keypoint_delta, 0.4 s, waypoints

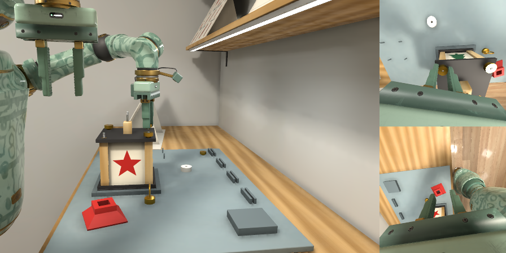R -201 31 478, 0 100 0, -96 0 -26, 35. L -118 151 852, 1 100 0, -13 0 -99, 22. Base. Camera 322, 0 18 98, 100 -2 0

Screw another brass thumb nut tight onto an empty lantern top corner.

R500500500 L500501500504499488495499511 B500500500
